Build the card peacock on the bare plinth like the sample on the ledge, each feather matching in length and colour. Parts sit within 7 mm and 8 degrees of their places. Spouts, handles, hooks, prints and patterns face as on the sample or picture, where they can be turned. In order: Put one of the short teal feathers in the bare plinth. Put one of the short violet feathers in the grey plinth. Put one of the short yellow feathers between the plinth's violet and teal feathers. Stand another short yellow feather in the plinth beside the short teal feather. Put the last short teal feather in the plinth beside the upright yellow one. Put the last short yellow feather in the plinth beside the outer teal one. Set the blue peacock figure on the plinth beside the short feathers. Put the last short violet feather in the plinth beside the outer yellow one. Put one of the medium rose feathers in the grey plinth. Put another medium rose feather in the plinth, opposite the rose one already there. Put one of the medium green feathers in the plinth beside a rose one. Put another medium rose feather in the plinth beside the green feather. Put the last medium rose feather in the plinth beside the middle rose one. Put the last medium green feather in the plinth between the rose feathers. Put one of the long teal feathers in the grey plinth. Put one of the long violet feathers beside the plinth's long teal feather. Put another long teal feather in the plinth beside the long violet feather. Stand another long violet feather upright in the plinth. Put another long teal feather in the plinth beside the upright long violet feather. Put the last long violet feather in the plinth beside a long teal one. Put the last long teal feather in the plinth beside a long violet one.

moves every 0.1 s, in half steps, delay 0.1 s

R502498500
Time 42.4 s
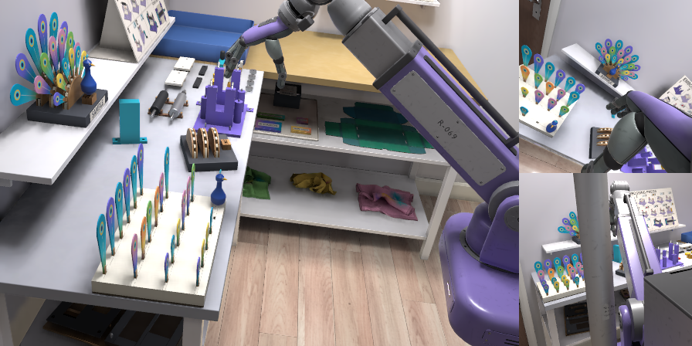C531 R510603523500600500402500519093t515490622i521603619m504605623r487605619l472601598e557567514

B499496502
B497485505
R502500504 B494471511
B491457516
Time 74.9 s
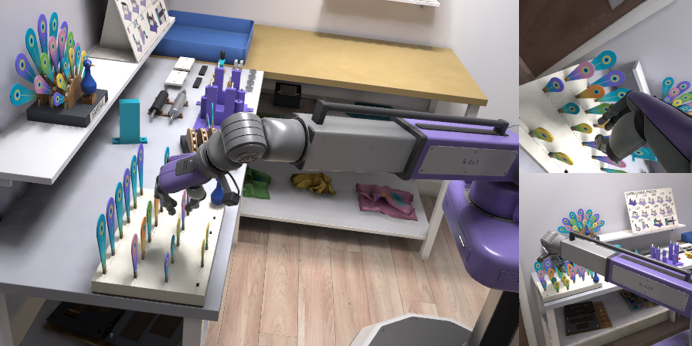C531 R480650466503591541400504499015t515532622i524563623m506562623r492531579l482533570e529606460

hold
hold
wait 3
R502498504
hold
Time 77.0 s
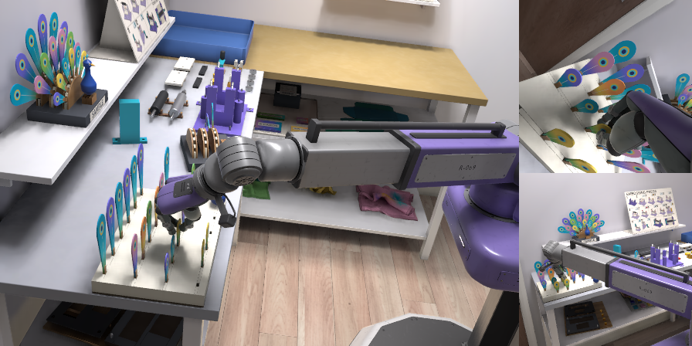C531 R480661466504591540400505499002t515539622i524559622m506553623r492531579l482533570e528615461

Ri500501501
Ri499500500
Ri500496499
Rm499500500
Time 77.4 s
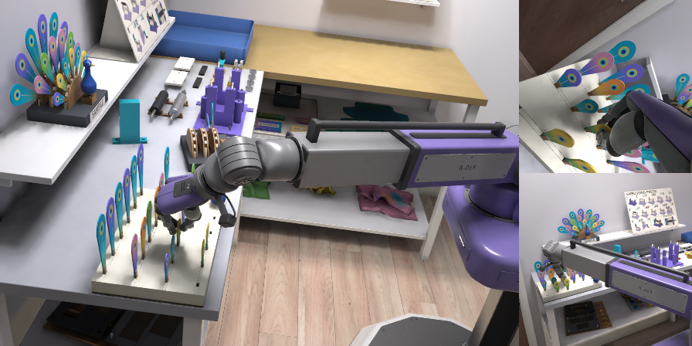C531 R480661466504591540400505499002t515538622i524557622m507554623r492531579l482533570e528614461

Ri500496499
Rt501504499i500499500m499498499r500500499
Rt501509497i499497499m500495498r500499497l501499498
Rt502515494i498495498m500492496r500499496l501499496
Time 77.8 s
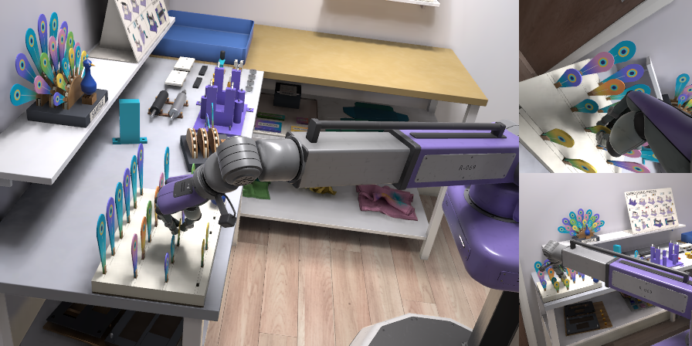C531 R480661466504591540400505499000t515539622i524554621m506553623r492531578l482533570e528614461

Ri498494498r500499496l502499496
Ri498493498r500499496l502499496
Rr500499496l502500496
Rr500499496l501499496
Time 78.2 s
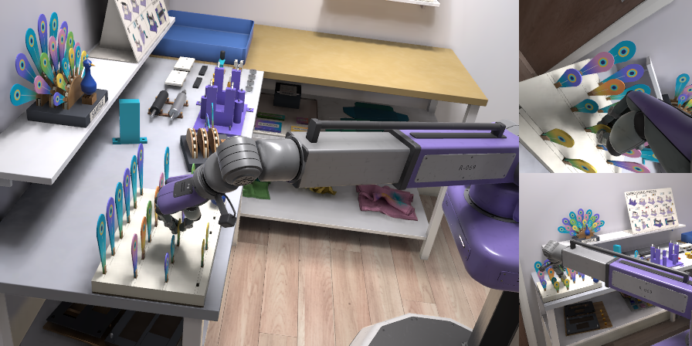C531 R480661466504591540400505499000t515541621i523554621m507552622r492530574l483531565e528614461

Ri499495498r500499496l501499496
R502494502r500499496l500499496
R500490502r500499496
R500476502r500499496l500500498
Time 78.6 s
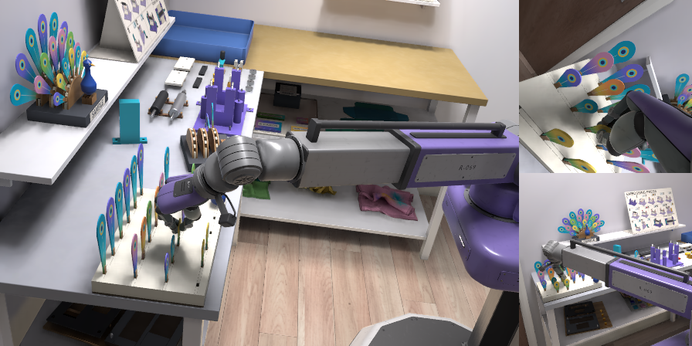C531 R480660466504591540400505499000t515540621i523553621m507552622r492529570l484530560e528614461

R502462502t501513495r500499496l500501498
R502446502
R502432502
R500410508496498500500m499493497r500501497
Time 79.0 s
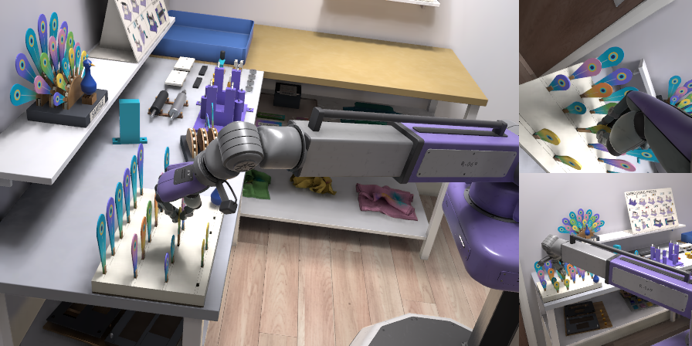C531 R480652466504591540400505499000t515540621i523553621m507552622r492528566l483531557e528609461

R502396514492496500500
R499388528488496500500
R497392540486494500500
R492402558484492500500
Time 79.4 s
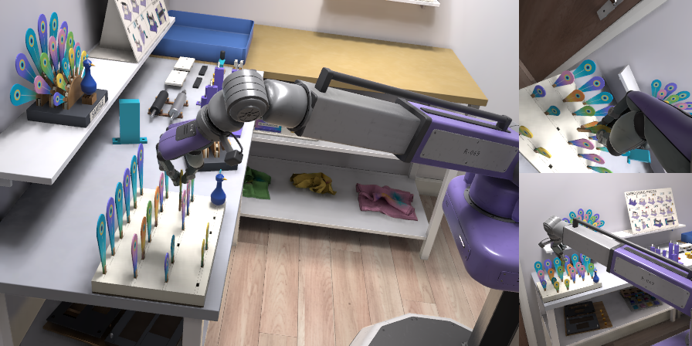C531 R479632470503594535400505496000t515540621i523553621m507552623r492529564l483531557e528591465

R490420574484492498500
R485444592482494498500
R485468604482494500500
R483492614482492500500
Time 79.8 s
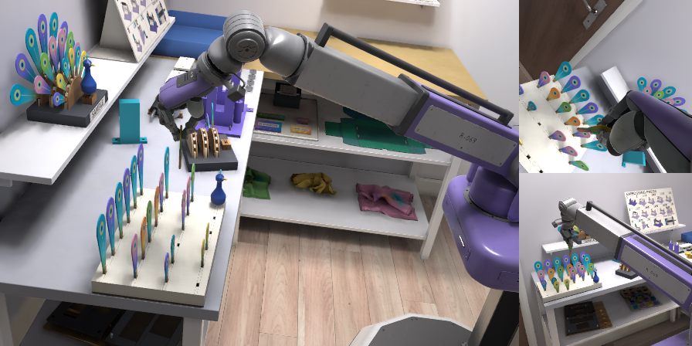C531 R476617487503598522401505489000t515540621i523553621m507552623r492529564l483531557e525575489

R485510616482492500500
R485520616482492500500
R487526614482492500500
R489528616482492500500
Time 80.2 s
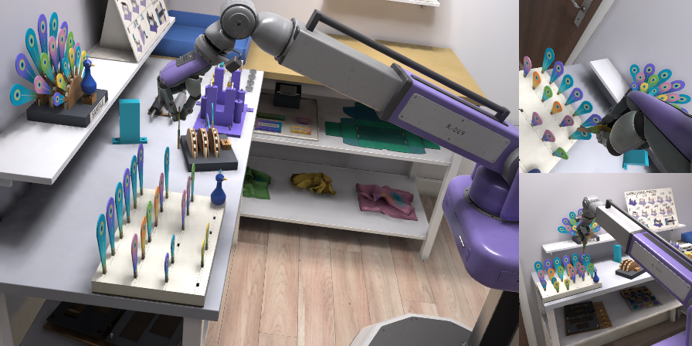C531 R473620507502599511401504483000t515540621i523553621m507552623r492529564l483531557e523577508

R493528616482492500500
R497526616482492500500
R501528616482492498500i500496499m498492496
R505528616482494498500
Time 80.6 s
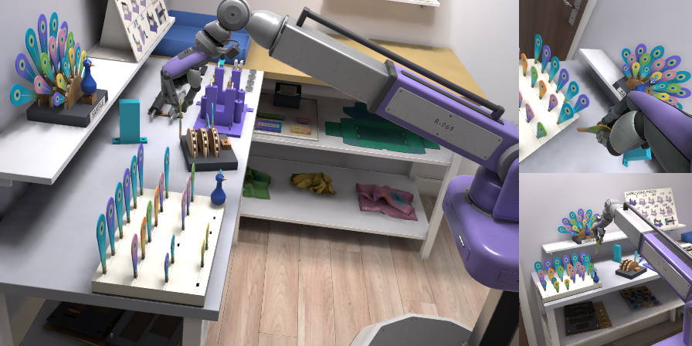C531 R472626530503600498403502477000t515540621i523553621m507552623r492529564l483531557e521583534

R507528614482494500500
R509528614482492500500
R513528616482492500500m500493497
R515528614482492498500
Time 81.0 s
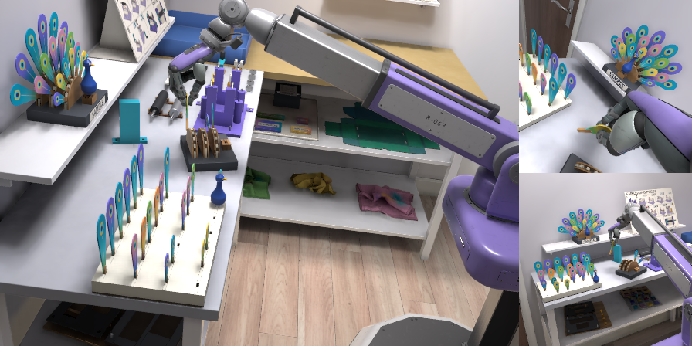C531 R473632552504599485404500472000t515540621i524553621m506552622r492529564l483531557e520589561

R519528613482492498500
R519528611484492500500
R521528611484494500500
R523530607488494500500
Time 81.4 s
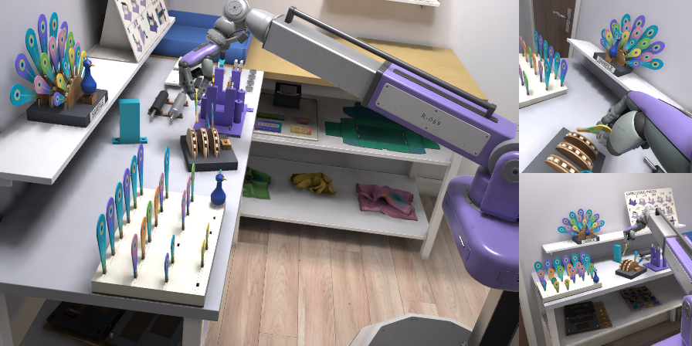C531 R477639578506596472406496466000t515540621i524553621m506552623r492529564l483531557e521598593

R525532599490496498500
R526534575
R525534547498500500500
R522524517
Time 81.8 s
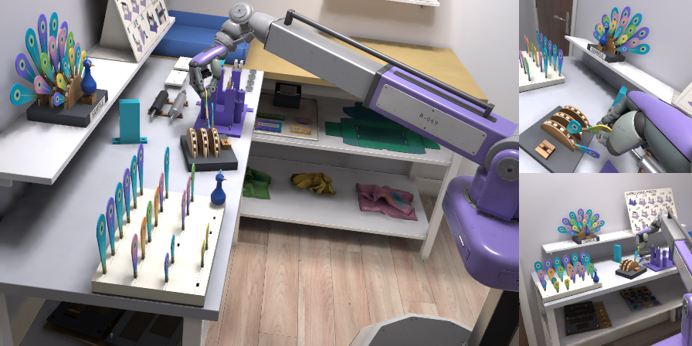C531 R481646592508594468407495465000t515540621i524553621m506552623r492529564l483531557e523604608

R514516500
R508506494
hold
R502498498
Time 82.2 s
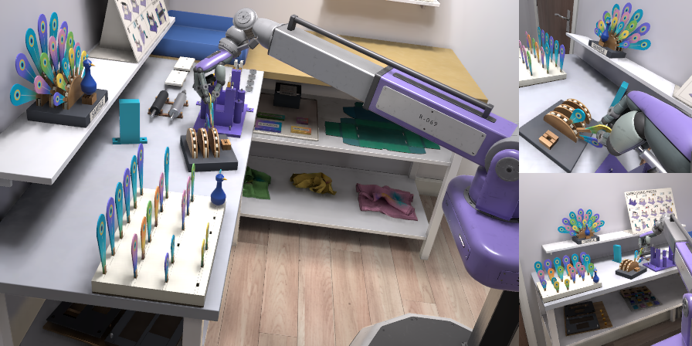C531 R484649593507594468406495465000t515540621i524553621m506552623r492529564l483531557e526607609

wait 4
R502498496
Rt500513495i499497499m499492496
hold
hold
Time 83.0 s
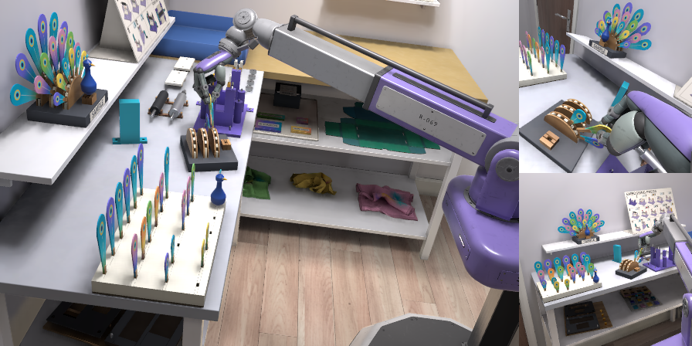C531 R484649593507594468406495465000t515540622i524553621m506552623r492529564l483531557e526607609

hold
R502500496
R502504494500500498500
R502508492
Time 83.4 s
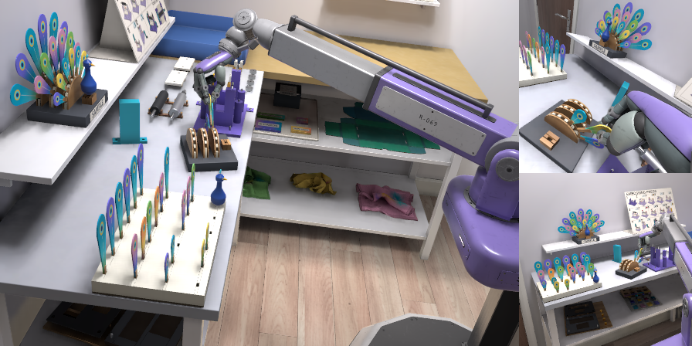C531 R484649592507594468406495465000t515541622i523554621m506552623r492529564l483531557e526608608

R502506492
R502506490500502500500
R502506492
R504506492
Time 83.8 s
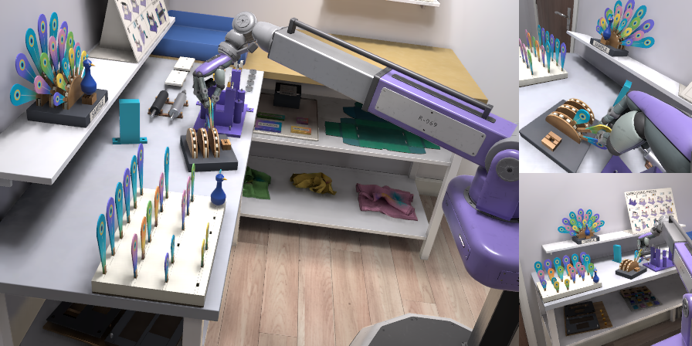C531 R484651591508594468406496466000t515541622i523554621m506552623r492529564l483531557e526609607

R504506492
R504506492500500498500
R504506492
R504506494500502498500
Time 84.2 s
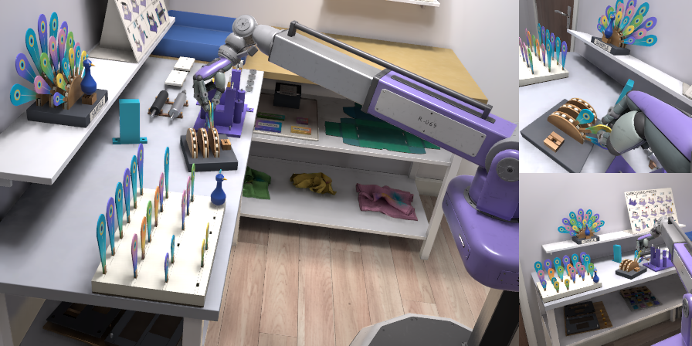C531 R484653589509594468406497466000t515541622i523554621m506552623r492529564l483531557e526611605

R504506492
R502506492
R502506492
R502506494
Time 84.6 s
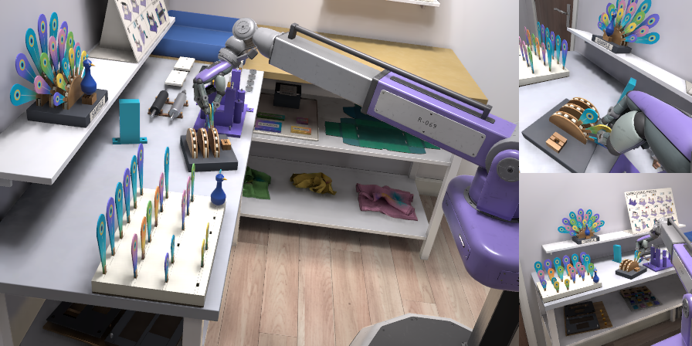C531 R485654588509594468406498467000t515541622i523554621m506552623r492529564l483531557e527612604

R504502496
R502498500
hold
hold
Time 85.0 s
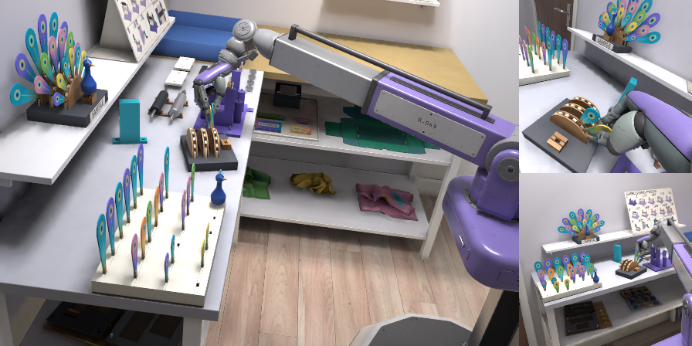C531 R485655588509594468406498467000t514541622i523554621m506552623r492529564l483531557e527612603

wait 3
Rt500509496m499494497
Rt500503499i500499500m500498499
R502500502t500499500i500501500m500501500r500499500
Rr500500499
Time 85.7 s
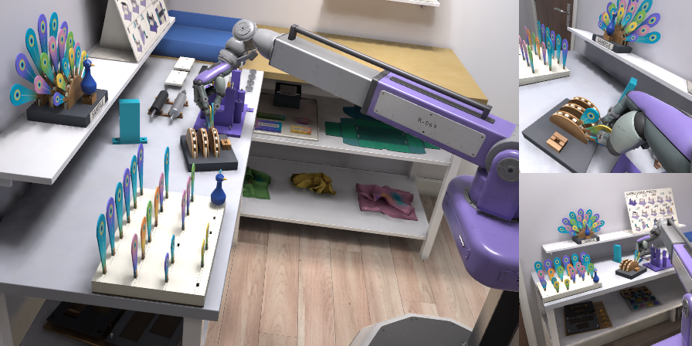C531 R485655587509594468406498467000t514540622i523554621m506552623r492529564l483531557e527612603

R502500502m500501500r500500499
R500500500t500499500i500501501m500501500r500501500
R500500502t500497500i500503501m500503500
R502498502t500493500i500507502m500509500r500500503l500500503
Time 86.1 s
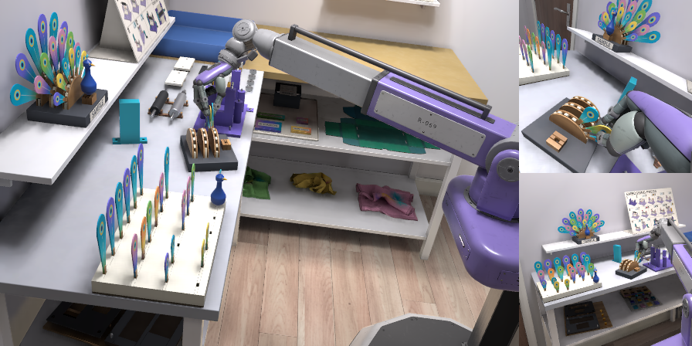C531 R485655588509594468406498467001t514538622i523555621m506554623r493528565l483531557e527613604

R502480502r499499505l500500505
R502458502t501497500i500505501r499501509l499501509
R500434498l499501506
R502422486502502500500
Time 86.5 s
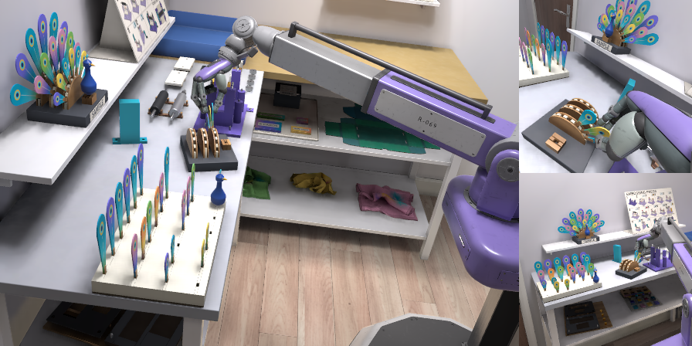C531 R485652588509594468406498467015t514532622i523562623m506562623r492528570l483531562e526609604

R503424458504504500500r500502504l500501505
R506434428506504500500l500501505
R509452402510506500500
R511468390512508500500
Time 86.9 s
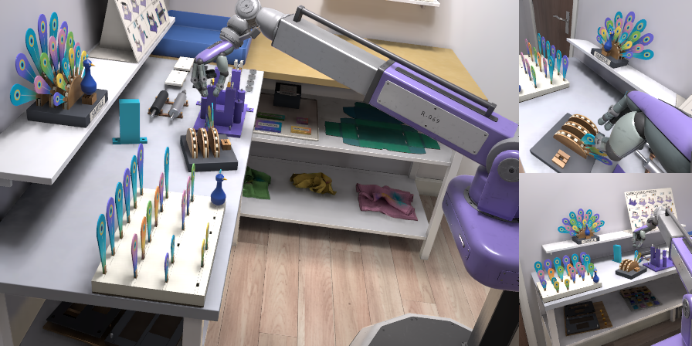C531 R485637581508595470405499468015t515533622i523563623m506563623r492531577l482532568e527596596

R513482380512510502500
R513494380512510502500
R513502378514508502500
R511506380514508502500
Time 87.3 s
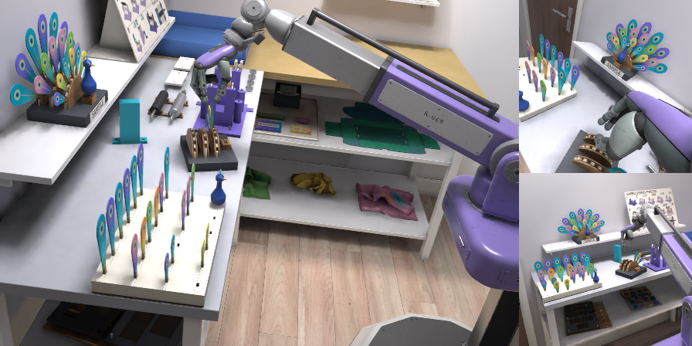C531 R487633555506598479403500475015t515533622i523563623m506563623r492531578l482533570e534592564

R511510378512510502500
R511512382512510502500
R511516382512508500500
R511516382512508500500
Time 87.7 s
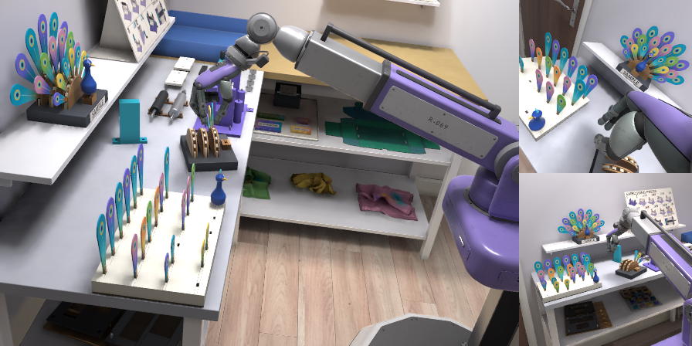C531 R488636534504599487402501481015t515533622i523563623m506563623r492531578l482533570e537593545

R513516380512510502500
R513518382514510502500
R511518382514510502500
R511518382512508502500
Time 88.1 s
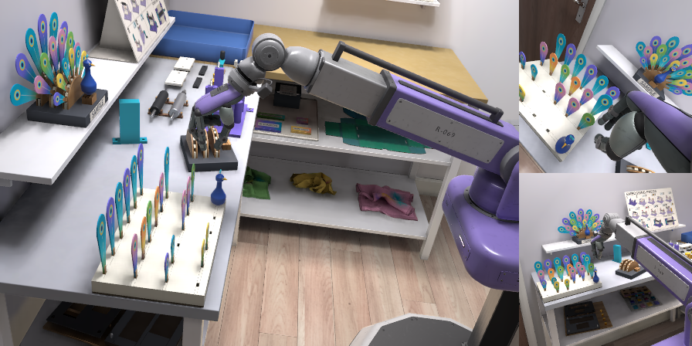C531 R490639510502600497401502488015t515533622i523563623m506563623r492531578l482533570e541596519

R511518382512508502500
R511518384512508502500
R511520384510508500500
R511524392508506500500
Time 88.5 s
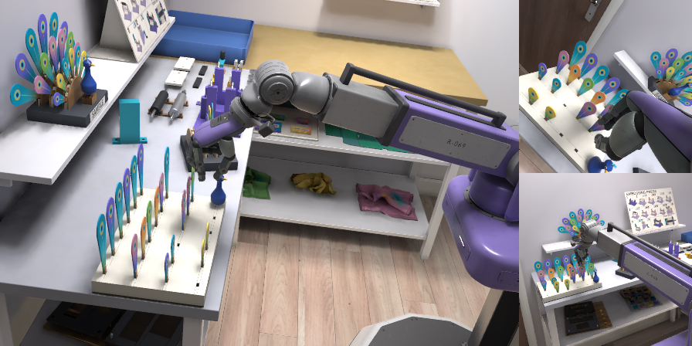C531 R492644483501600507400501495015t515533622i523563623m506563623r492531578l482533570e543600488

R510528412506504500500
R508528436
R505524464
R502518484500500500500
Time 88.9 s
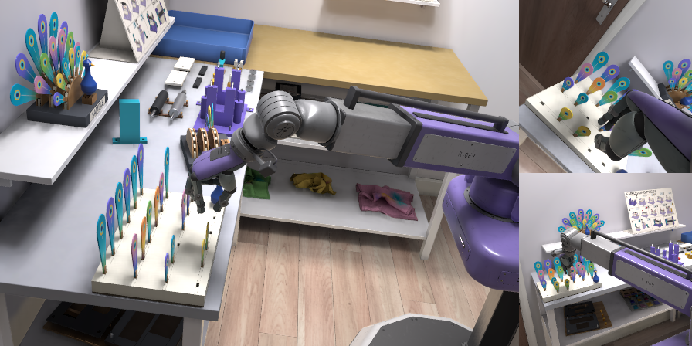C531 R494649467501599511400501498015t515533622i523563623m506563623r492531578l482533570e544604475

R502508496
hold
hold
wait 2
R502498504
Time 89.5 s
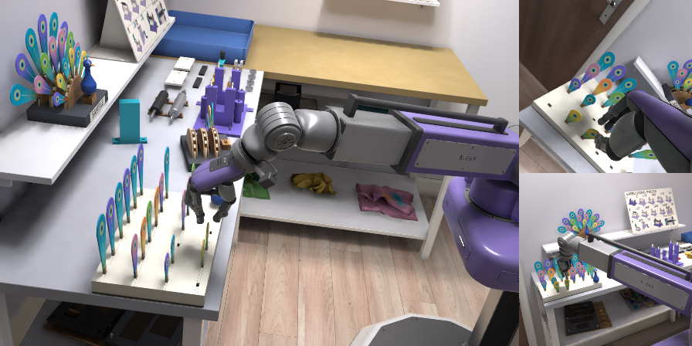C531 R494652465501599511400502498015t515533622i523563623m506563623r492531578l482533570e544606473

hold
R500498504
hold
hold
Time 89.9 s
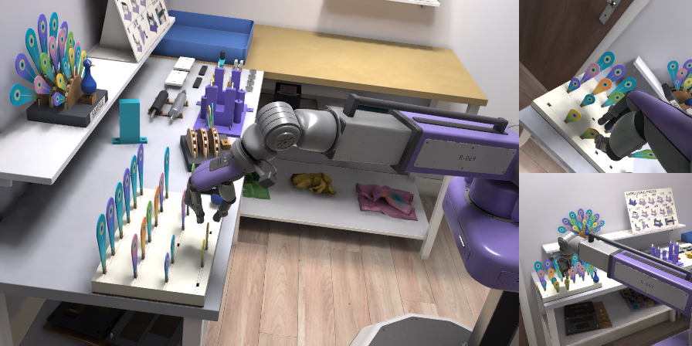C531 R494652465501599511400502498015t515533622i523563623m506563623r492531578l482533570e544606474

R502498502
R502502502
R502518502
R502534502t500502500i500497500m500497500l500500501
R502540502t500505500i500494499m500494500
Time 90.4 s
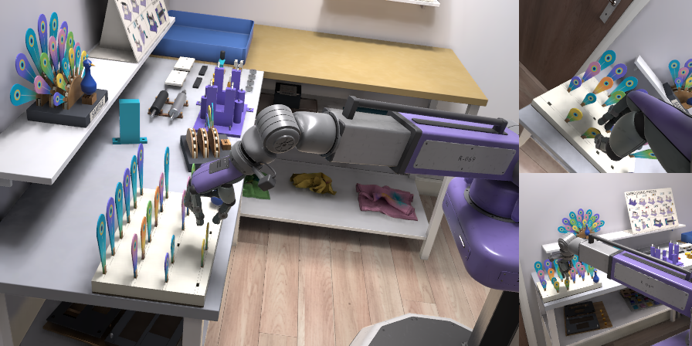C531 R494654465501599511400502498015t515533622i523563623m506563623r492531578l482533570e544607474

R502534502
R502518502t500504500i500496499m500494500
Rt500504500i500496499m500494500
Rt500504500i500496499m500495500
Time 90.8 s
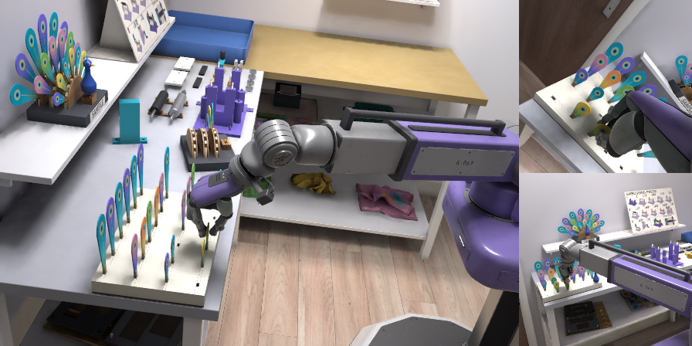C531 R494661465501599511400502498002t515538622i523556621m506555623r492531578l482532570e544613474

Rt500504500
Rt500502499i500501500m500498499
Rt501508496i499498499m500495497r500499498l501500499
Rt501513494i499495499m499492496r500499496l502499496
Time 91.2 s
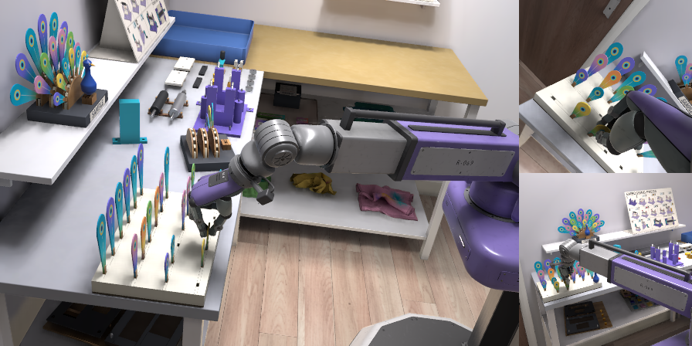C531 R494660465501599511400502498000t515540622i524555621m506552623r492531578l482532570e544613474

Rt501514494i498493498m499492496
Rr500499496l502499496
Ri499493498r500499496l501499496
R502496500t501514494r500499496l501499496
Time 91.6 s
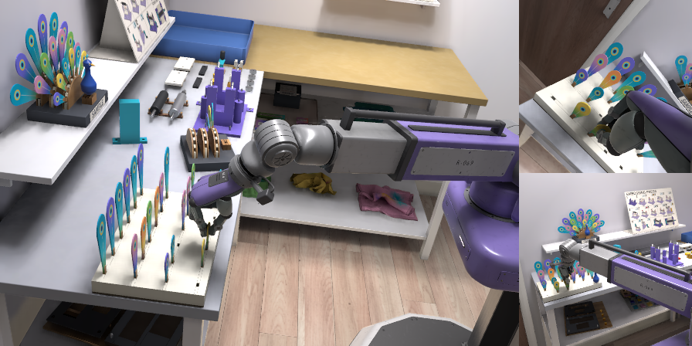C531 R494660465501599511400502498000t515541621i523554621m506551623r492530574l483531565e544613474

R502484500498500502500r500499496l501499496
R502468502i499495498r500499496l501500496
R500450504r500499496
R500434504r500499496l500500498
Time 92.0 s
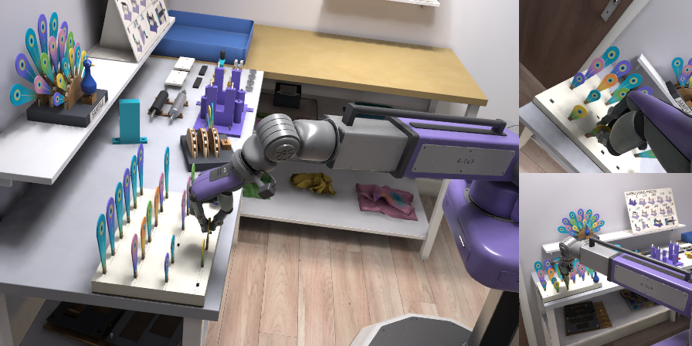C531 R494656465501599510400501498000t515541621i524553621m506552623r492529569l484530560e545611474

R502418514500498500500r500499496l500500498
R501404530502494500500
R501404554500492500500
R498414576500488500500r500501498l500501499
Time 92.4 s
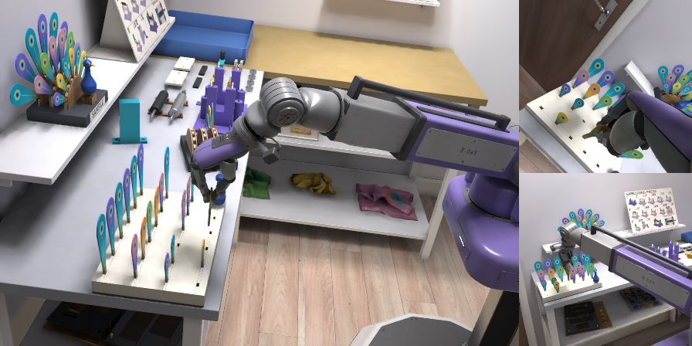C531 R494637471500599510400501495000t515541621i524553621m506552623r492528566l483530557e544594479

R497436596500486500500
R497454610500486500500
R497470618500486500500r499500498
R497482620502486500500
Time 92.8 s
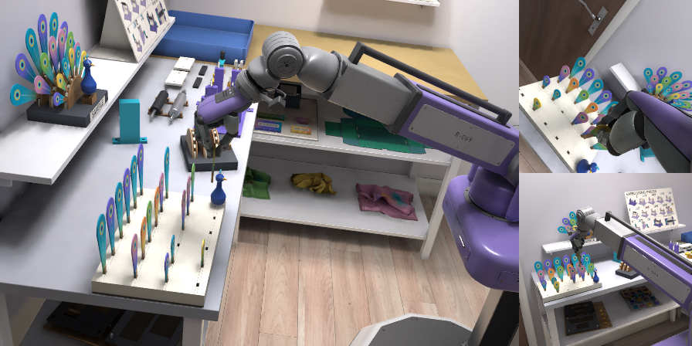C531 R493627489499599510401501486000t515541621i524553621m506552623r492529564l483531556e544586494

R497492624502486500500
R497502624500486500500
R497508622500486500500
R497510624502486500500
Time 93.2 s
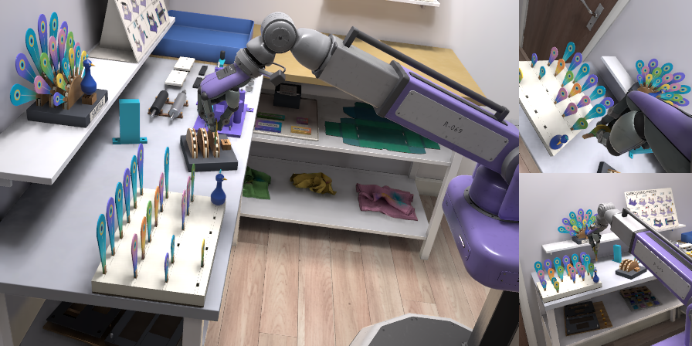C531 R492627513498599510403501476000t515541621i524553621m506552623r492528564l483531556e543585516

R497512622502486502500
R497512620500486502500
R497512622500486500500
R497512622500486500500
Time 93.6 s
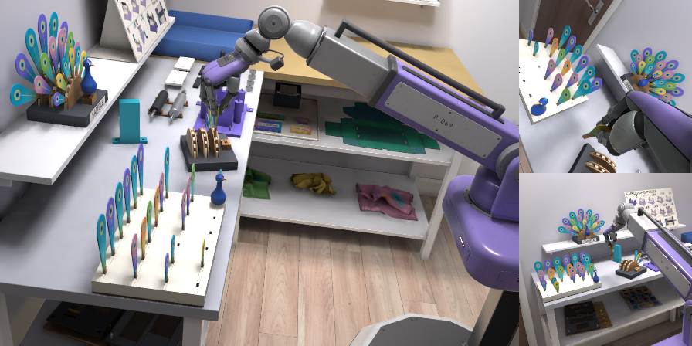C531 R491630541496599510406500465000t515541621i524553621m506552623r492528564l483531556e541587545

R497516620502488500500
R497520616502490500500
R497526604502492500500
R498532582
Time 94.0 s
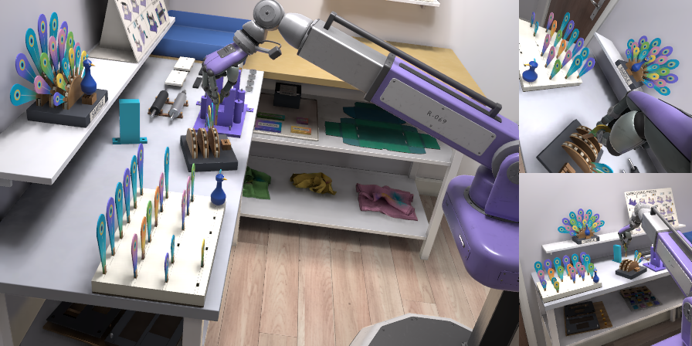C531 R490634564496599510409500458000t515541621i524553621m506552623r492528564l483531556e539591566

R499530550500498500500
R501526522
R502516504
R502506500
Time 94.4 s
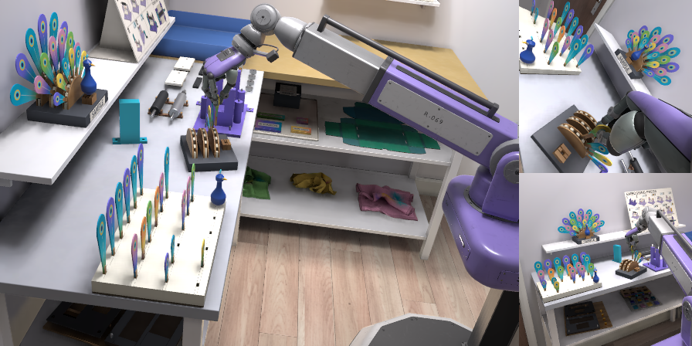C531 R490639571496599510410500457000t515541621i524553621m506552623r492528564l483531556e538595572

hold
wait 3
R502498498
hold
hold
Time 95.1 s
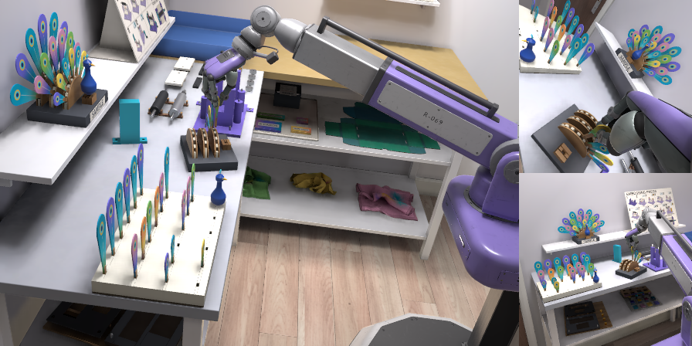C531 R490640571496599510410500457000t515541621i524553621m506552623r492528564l483531556e538596572

hold
R500498500500504500500
R500500500500508500500
R500500498500512500500
R502500498500512500500
